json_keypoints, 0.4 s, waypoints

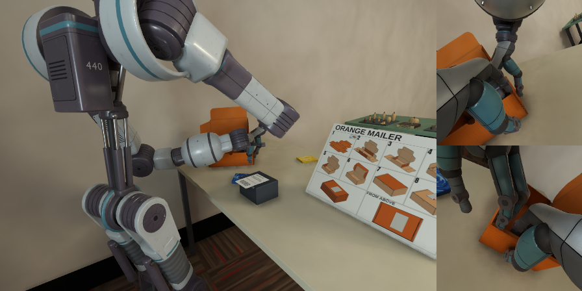R 699 -112 33, 1 1 -100, -44 90 0, 4, tips 21 48 151, 30 72 153, 6 73 152. L 607 -138 74, 45 12 -89, -84 -28 -47, 59, tips 22 -20 154, 30 -101 155, 6 -96 154. Base. Camera -433 -581 481, 82 50 -29, 50 -86 -9
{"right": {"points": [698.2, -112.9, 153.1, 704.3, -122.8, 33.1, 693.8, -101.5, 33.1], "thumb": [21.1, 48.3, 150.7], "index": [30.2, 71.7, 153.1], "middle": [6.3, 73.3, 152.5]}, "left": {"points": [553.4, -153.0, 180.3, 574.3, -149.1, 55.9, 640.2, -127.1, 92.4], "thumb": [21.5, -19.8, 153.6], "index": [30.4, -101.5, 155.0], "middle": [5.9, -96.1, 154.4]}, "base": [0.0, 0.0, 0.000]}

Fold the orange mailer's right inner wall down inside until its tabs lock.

{"right": {"points": [698.5, -112.3, 147.3, 703.1, -120.4, 27.2, 694.1, -102.5, 27.3], "thumb": [25.3, 70.7, 141.6], "index": [28.8, 55.9, 146.9], "middle": [5.8, 68.7, 150.4]}, "left": {"points": [547.9, -147.0, 208.2, 564.7, -141.5, 84.9, 622.9, -123.0, 111.7], "thumb": [21.5, -19.4, 153.4], "index": [30.3, -77.9, 152.3], "middle": [6.0, -95.8, 154.4]}, "base": [-0.1, 0.0, 0.000]}
